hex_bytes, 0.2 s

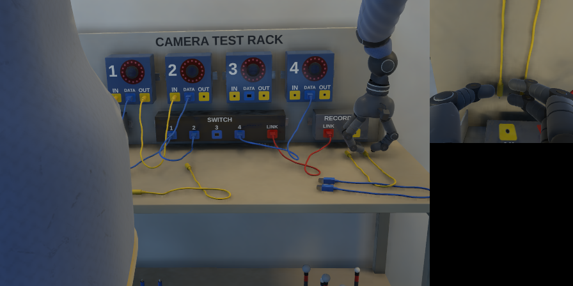R 430 474 1393, -7 99 12, -100 -7 -3, 23, tips 0 -23 158, 15 22 160, -15 22 160. Camera 1294, -1 30 95, 100 3 0

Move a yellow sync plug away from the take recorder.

80C8028318008007FFD98800800800800800800800800800
